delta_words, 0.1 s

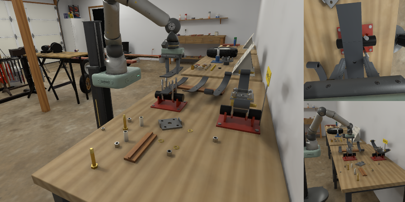R 103 224 988, 0 100 1, -89 0 45, 45. Base. Camera 1216, -1 37 93, 100 3 0

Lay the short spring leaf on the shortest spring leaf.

R left 16 down 6 near 13 tipaway 0 close 10
